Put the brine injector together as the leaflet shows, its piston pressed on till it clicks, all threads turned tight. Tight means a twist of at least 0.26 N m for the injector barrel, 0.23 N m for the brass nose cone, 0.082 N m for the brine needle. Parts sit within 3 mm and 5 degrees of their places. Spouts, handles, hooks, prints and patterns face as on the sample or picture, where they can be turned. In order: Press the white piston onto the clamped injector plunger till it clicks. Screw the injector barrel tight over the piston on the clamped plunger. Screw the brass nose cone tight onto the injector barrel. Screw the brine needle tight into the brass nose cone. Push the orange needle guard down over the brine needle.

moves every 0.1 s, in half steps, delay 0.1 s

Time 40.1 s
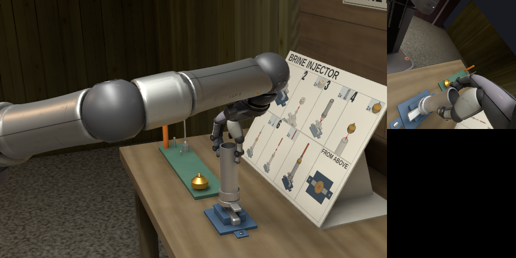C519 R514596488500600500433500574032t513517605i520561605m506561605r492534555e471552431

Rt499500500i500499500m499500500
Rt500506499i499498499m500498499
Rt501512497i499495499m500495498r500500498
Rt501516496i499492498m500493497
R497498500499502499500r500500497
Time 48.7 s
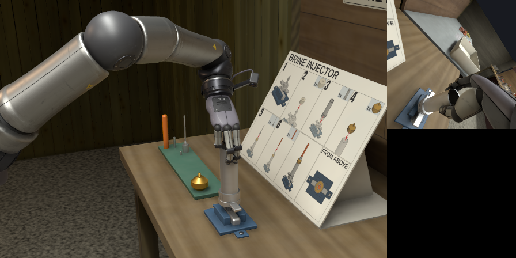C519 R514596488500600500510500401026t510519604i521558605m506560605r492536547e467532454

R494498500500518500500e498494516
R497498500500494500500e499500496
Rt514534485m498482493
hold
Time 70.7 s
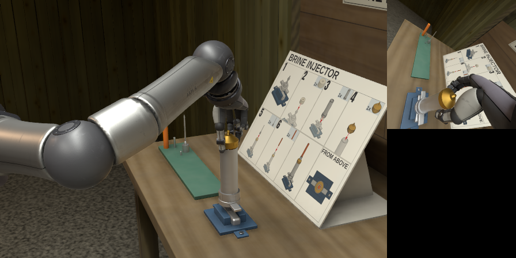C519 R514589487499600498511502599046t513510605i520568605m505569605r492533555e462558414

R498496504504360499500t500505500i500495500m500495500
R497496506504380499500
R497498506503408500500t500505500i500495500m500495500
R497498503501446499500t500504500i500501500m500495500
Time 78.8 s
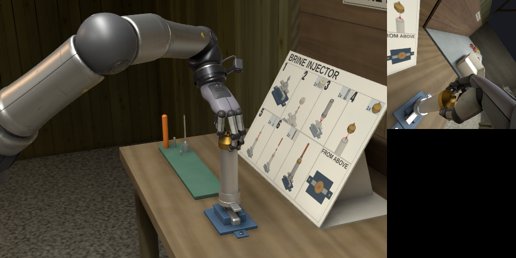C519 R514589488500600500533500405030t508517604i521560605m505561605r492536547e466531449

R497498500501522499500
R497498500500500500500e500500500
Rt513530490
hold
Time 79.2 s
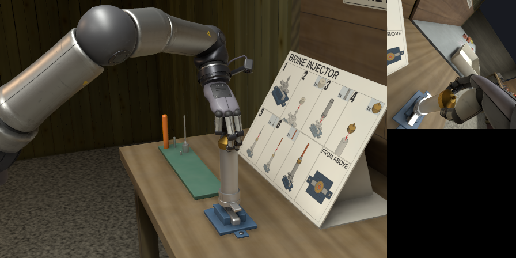C519 R514589488500600500524500403030t507517604i521560605m505561605r492536547e466530450

Rt514531489
hold
Rt514530490m499485494
R497496500t507515497i498493499m500493498
R497494500t499500500i500501500m500500501
R497492500t500498500i500502500m500502500e491488508
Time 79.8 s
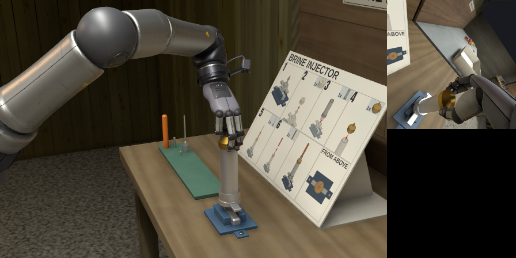C519 R514589488500600500526500404031t508517604i522560605m506562605r492536547e466530450

R499490501t500498500i500503500m500503500e488484511
R497480503500498497500t501497500i500504500m500504500
R497466503500492497500t502492500i500508500m500508500r500499502
R493450513502484496500t503491500i499508500m500508500r500499504
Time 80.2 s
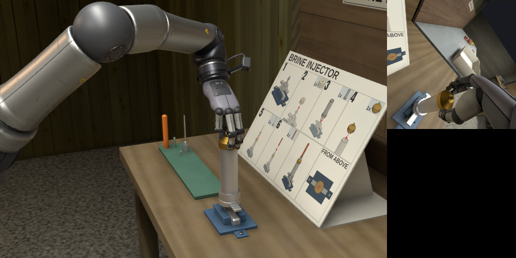C519 R514587488500600500526500404039t508513604i522564605m506565606r492536547e463527451

R488438534503478492500t504494500m500505499r500500505
R477446569505470490500t503498500i499503500r500499505
R467470605505464487500r500499504e486480541
R461494628505460487500i499501500r500499503e493488556
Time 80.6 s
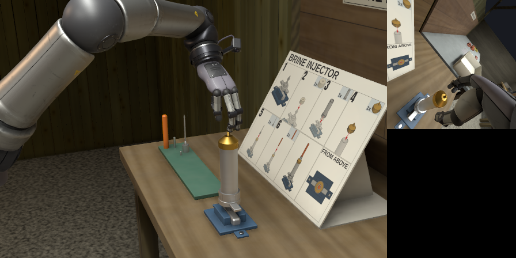C519 R512578495505600502540500408052t512506604i521571605m506572605r492534553e460523454

R460510638507458487500r500500502e495494565
R458520639509458489500e495498571
R458524639509458489500t501502500i500499500m500499500r500500501e494502572
R458526639512458489500t501506500i500495500m500491500e494506575
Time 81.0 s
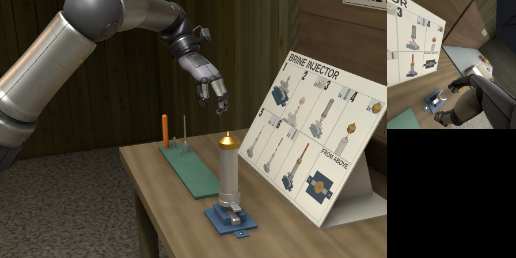C519 R504580522511599509564500424052t512507604i520571605m506572605r492534555e459522466

R458528639512458489500m500493500e494510575
R458530636513458490500t500506500i500495500e492516573
R458532636512458492500t500505500i500495500m500496500e492520573
R460534635513458493500t500504500i500495500e491526575
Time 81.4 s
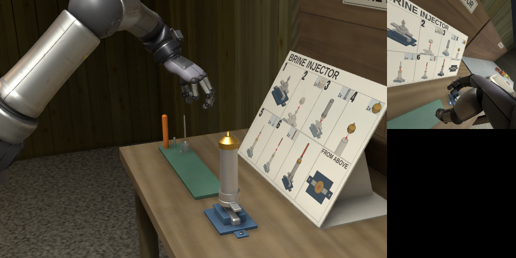C519 R498585544514597518580500440040t513513604i520566605m505565605r492534555e457525480

R461536636514458492500t500504500e490530573
R466538621513462493500t500507499i500496499m500497499r500500499e491534566
R470538600511468495500t500502500i500499500m500500501r499500500e494532555
R480534569509476497500t500507499i500496499m500496499r500500499
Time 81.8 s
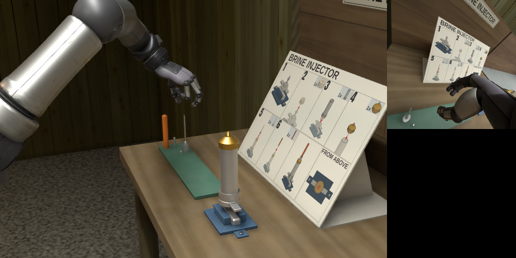C519 R491592567512595528592500461030t513518604i520561605m505561605r492534555e455531492

R488530539507482499500t500498501i500501501m500501501r500500501
R494524517504490499500i500501500m500501500
R498514504504494499500
hold
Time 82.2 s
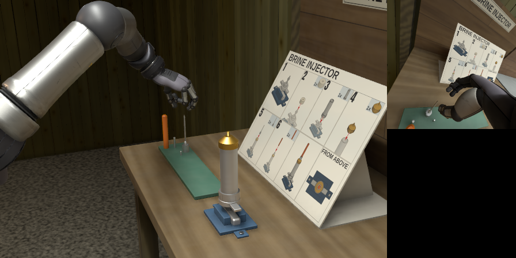C519 R489597574510594532596500471030t513518605i520561605m506561605r492534556e456533495

hold
hold
hold
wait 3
R500514500497500500500
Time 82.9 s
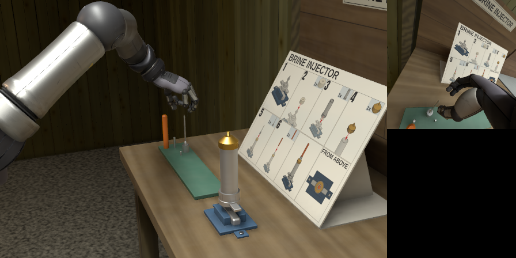C519 R489597574509594533596501471031t513517605i520562605m506562605r492534556e456533494

R500532503
R501560507496500501500
R501580510494500500500e508544531
R503592511493500501500
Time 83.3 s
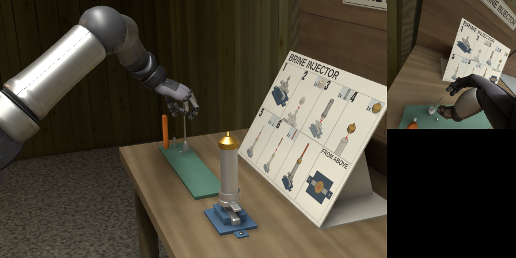C519 R489606575509595531596500471031t513517605i520562605m506562605r492534556e456537498

R503594511493500501500
R503580509494500503500
R500564506496500501500t500505500i500497500m500496500
R499542501t500506500i500496500m500495500
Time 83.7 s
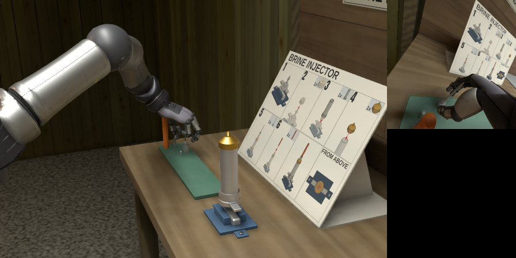C519 R490622577508596527596500471028t513519605i520560605m506560605r492534556e457546504

R499528501m500495500
R499514501t500505500i500496500m500495500
Rt500505500i500496500m500495500
R499502499i500496500m500495500
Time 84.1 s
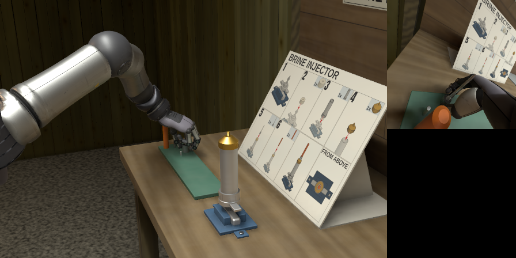C519 R490625577508596527596500471018t513524605i520556605m506555605r492534556e457548505

Rt500500499i500496500m500495500
Rt500499500i500496500m500495500
Ri500496500m499500500
R497498500i500496500m500501500
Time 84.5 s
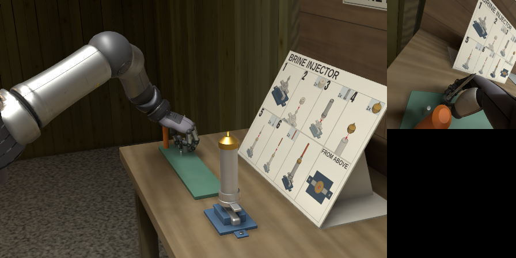C519 R490626577508596527596500471014t513524605i520551605m505551606r492534556e457548505

R497496500500498500500i500496501
R497488500500494500500t500504499i500499500m500498499
R499476499499486499500t500508498i499498499m500495499r500500498
R502460496499476499500t501509498e514474468
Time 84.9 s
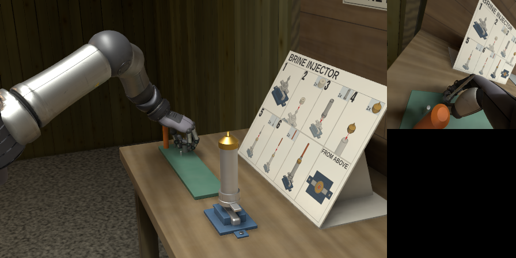C519 R490624577507596527597500475013t513525605i520550606m505551605r492534556e457547504

R503442489499464501500t501507498m500497499r500500497
R509428469499450501500t501507498i500497498
R514418448500438500500t500508498i500496498m500496498r500500498
R520416423500426500500t500509498i499495498r500500498
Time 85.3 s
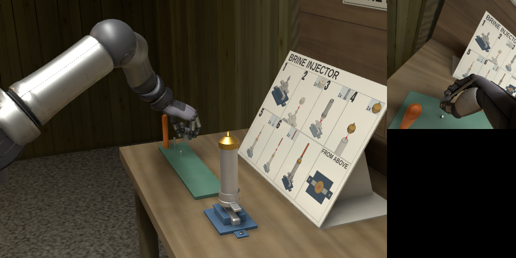C519 R491613572499596527600500502011t513526604i520550605m505550605r492534553e462538492

R524418406500420500500t500510497m500495498r500500498e544464331
R527424392497414500500t501511497r500500498e543494319
R528430388499412499500r500500498e537524321
R530436386499414499500r500500498e529550332
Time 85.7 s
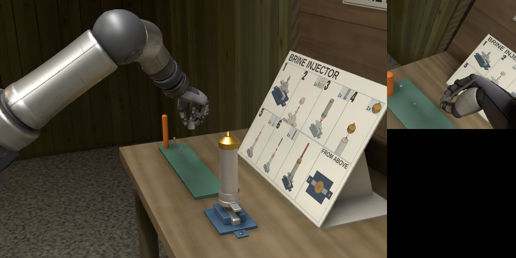C519 R496600554487597522586500550011t513526604i520550605m506550605r492534550e469535461

R530440386499416499500r500501498
R531444385499414499500
R531446382499412499500
R530448381499410499500r500501499
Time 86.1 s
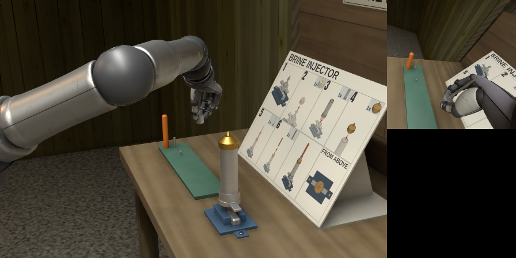C519 R503589531478597511544500590011t513526604i520551605m506550605r492535548e472547439

R529448379500410500500
R529448379500410500500
R529450379500410500500
R527452378500410500500
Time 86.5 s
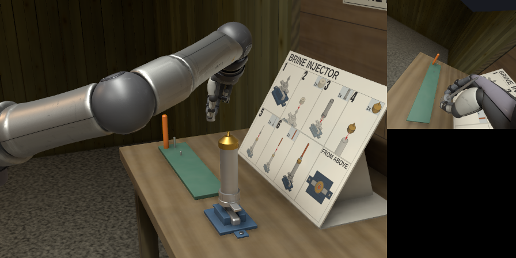C519 R508581512477597500499499600011t513526604i520551605m506550605r492536548e473552434

R526456379499412501500
R523464393499420501500
R518478411499434501500
R510496441497452500500
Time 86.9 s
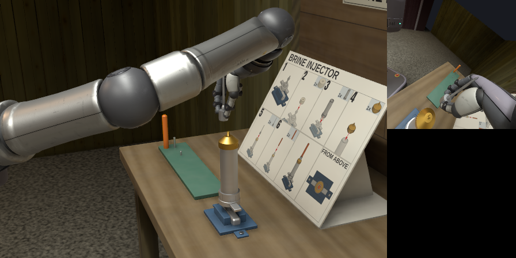C519 R514575490480597490449499586011t513526604i520551605m506550605r492536548e474551440

R505510468497468500500
R500512489497480500500
R497508497
hold
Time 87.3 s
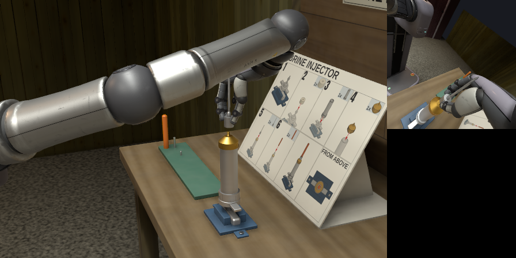C519 R514577488482597487440500580011t513526604i520551605m506550605r492536548e475551443

R496500501
hold
hold
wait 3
R496498501t500510497m499494497r500501499
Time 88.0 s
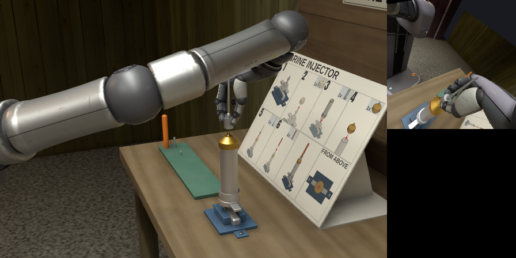C519 R514577488482597486440500580011t513526604i520551605m506550605r492536548e475551443

hold
hold
R497496503
hold
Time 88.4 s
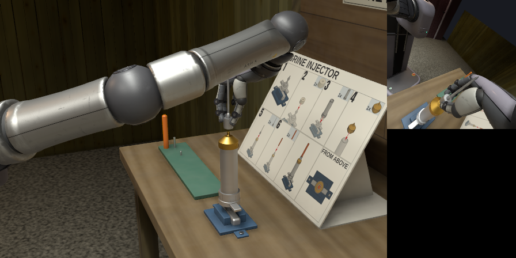C519 R514577488482597486440500580011t513526604i520551605m505550605r492537547e475551443

hold
R497500500501500499500e503510494
R497502500504500499500
R496506498504500499500
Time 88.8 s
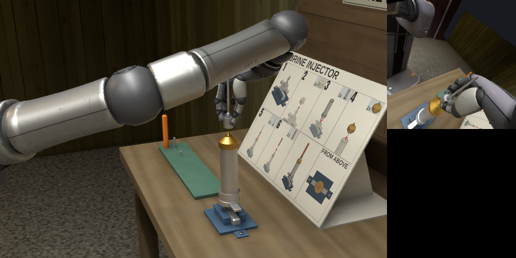C519 R514577488482598487439499580011t513526604i520551605m505550605r492537547e476552443

R497508500
R497508500
R497508500
R497508500
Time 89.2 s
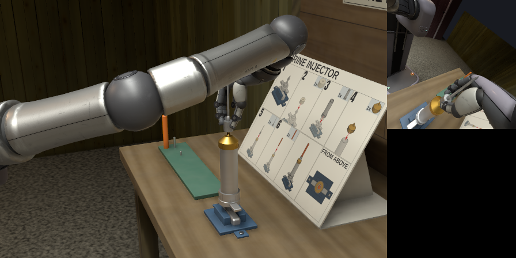C519 R514579488482598488439498580011t513526604i520551605m505550605r492537547e476553441

R497506500
R499504501
R497502503
hold
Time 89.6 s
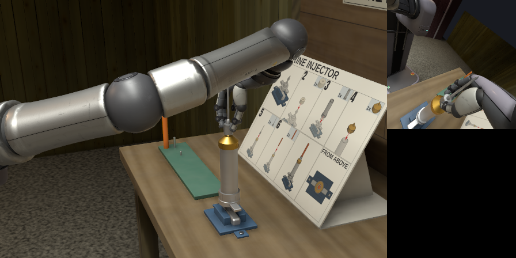C519 R514581488482598488439498580011t513526604i520551605m505550605r492537547e476554441

R497500500
hold
hold
R499500501494518506500t499511497i500494498m500495498
R501502501490538512500
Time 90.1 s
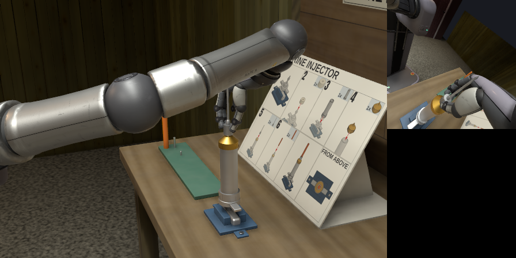C519 R514581488481597488441499581011t513526604i520550605m505549605r492537547e476554441

R501502499490574512500
R502502496494604508500t500512496
R499500493498626504500
R497500494501634501500
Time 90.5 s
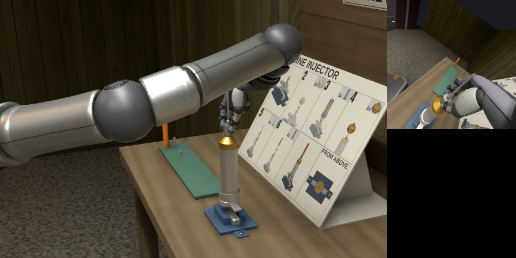C519 R514581488471596497493501600010t511527604i521550605m505550605r492537547e471556427

R496500496501636499500
R496500496501634499500t502510497i498494498m500492497
R494500497501634499500
R493500498501634499500
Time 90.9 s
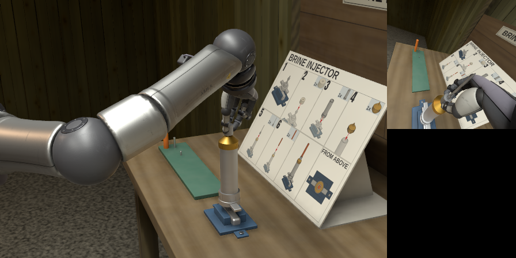C519 R514581487480596520575501566010t512527604i520550605m506551605r492537547e461564410

R492500500501636499500
R492500500501636499500
R493500501501636499500
R491500503500636497500e537448550
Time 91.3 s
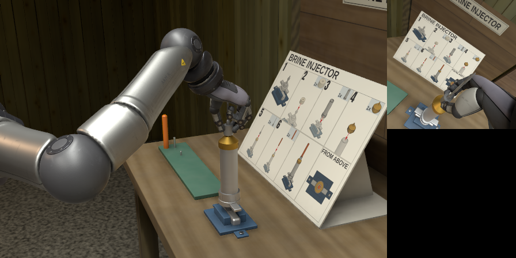C519 R513581487502596529600501490010t512527604i520550605m506550605r492537547e460564410

R493500504500636497500
R493500507499636499500t503510497m499493497
R494500508499634499500e540404609
R494500508497634500500e522390622
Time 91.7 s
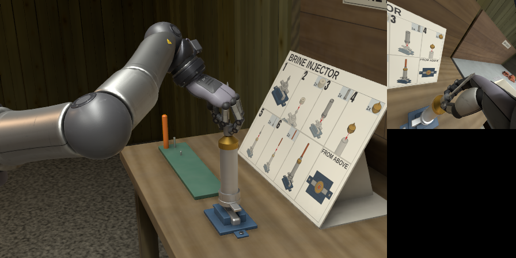C519 R513581487522596519561501421011t513527604i520550605m505550605r492537547e467551424

R496500507497636500500e505386630
R497500508497634500500e492396637
R498498507497618497500e485420624
R500498506497592497500t501508498i499495499m500495499e482444603
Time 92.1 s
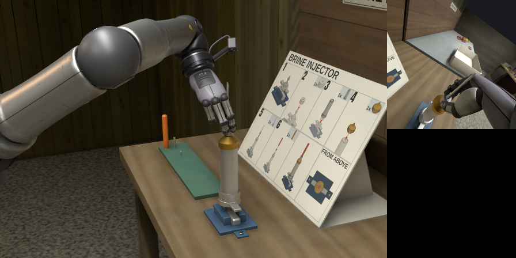C519 R513581488528596499497500400010t514527604i520551605m505550605r492537547e467533446

R498498504499554499500t500503499i500498499m500499499
R500498503500520500500t500499500i500501500m500501500e486478532
R500500500500492500500t500498500i500502500m500502500e483478508
R499498499501468499500t500497500i500503500m500503500e476472489
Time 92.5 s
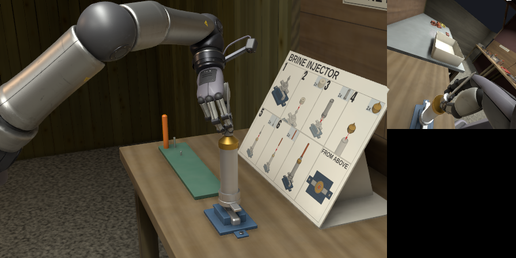C519 R513581488528596493476500403013t513525604i520552605m505551605r492537547e464528455

R497498497500432500500t500496500i500504500m500505500
R497498494500398500500t500495500i500505500m500507500r500499504
R497498494500376500500t500497500r500497505e469506380
R499498496501368499500i500503500r500498506e477538359
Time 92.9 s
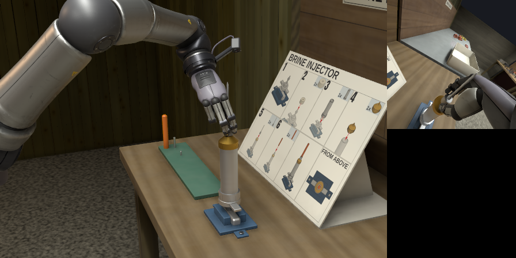C519 R514581487527596508528500404024t513521604i520557605m505558605r492535550e459525442

R499498499501366499500t499499500r500499505e496596344
R501498501499366499500r500500504e510652347
R501498501500366497500e513690372
R504498499500368497500e504684408
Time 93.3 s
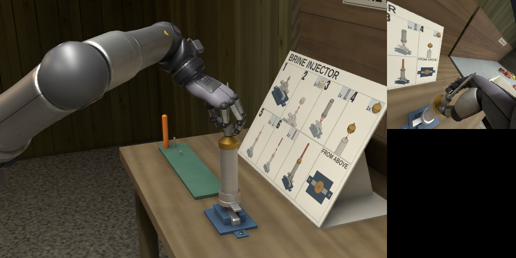C519 R513581488512596526590501456026t513520604i520558605m505559605r492534555e460547416

R506498494500368497500
R506500494499368499500
R506498497500368497500
R506498503501366499500
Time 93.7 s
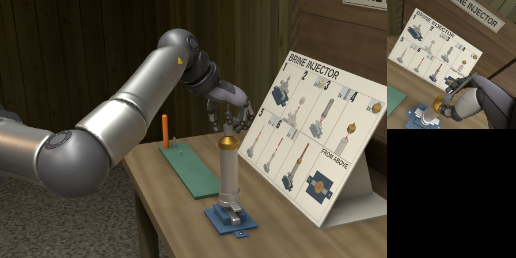C519 R513581487489596527594501534026t512520604i520558605m505559605r492534555e458566408

R506498503501366499500e521472525
R506498506501366499500
R503498509501366499500
R500496511503366497500
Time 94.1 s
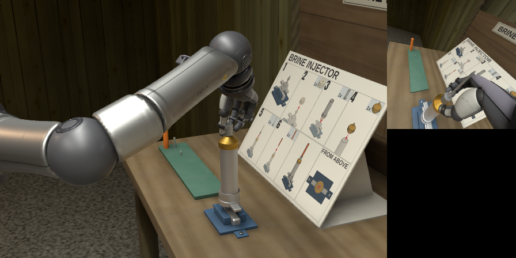C519 R514582487472596510540502592026t512520604i520559605m505559605r492534555e463558415

R498496510504366499500
R498496510503368500500t500504500i500496500m500497500
R497498508503384500500i499495500m500496500
R497498508503408500500t500504500m500496500
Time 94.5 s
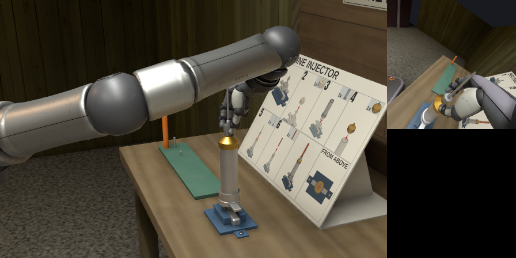C519 R514581488473596489463500593021t512522604i520556605m505557605r492534555e473550437

R496498504501444499500t500504500i500495500m500496500
R496498501500474500500i500495500m500496500
Rt500503500i500495500m500496500
Rt500499500i500495500m500496500
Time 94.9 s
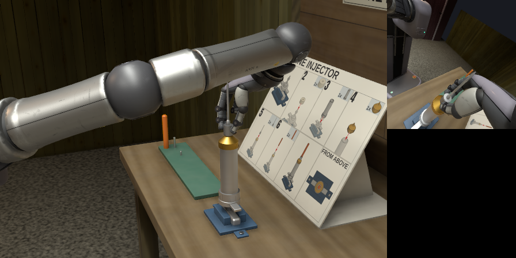C519 R514581488476596483442500581014t512525604i520551606m505552605r492534555e475550446

R497498500i500500499m500496500
Ri500500499m500496500
Rm500495500
R499498499t501504499i499497499m500499499
